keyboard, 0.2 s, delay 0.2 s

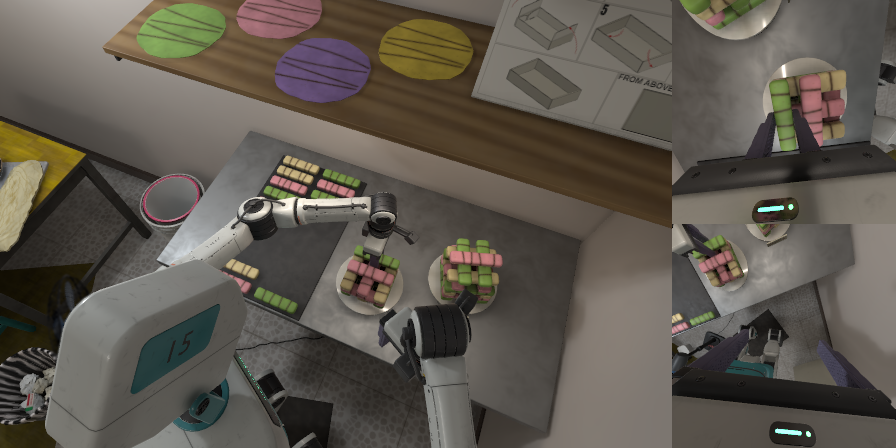R 108 763 142, 0 100 0, 60 0 -80, 128. L 84 1073 515, 0 100 0, -40 0 -92, 32. Base. Camera 1175, -3 86 50, 100 3 0

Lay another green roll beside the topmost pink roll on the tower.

L> z4
